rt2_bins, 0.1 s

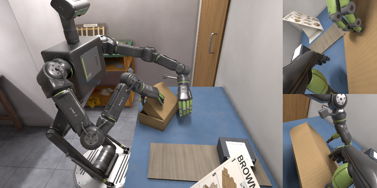R 418 4 144, -5 21 -98, 89 45 5, 77, tips 14 -1 124, 22 92 125, 4 91 126, -13 92 122, -27 92 108. L 576 59 77, 5 -4 -100, -17 98 -5, 96, tips 15 13 123, 21 -105 124, 4 -106 126, -12 -107 122, -28 -104 102. Base. Camera 618 -742 694, -27 80 -54, 96 28 -6

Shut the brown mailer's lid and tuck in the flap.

0 128 127 128 128 128 128 92 128 129 128 128 128 128 128 128 128 128 128 128 128 128 128 123 122 125 130 127 127 0 128 128 128 128 128 128 128 128 128 128 128 128 128 128 128 128 128 128
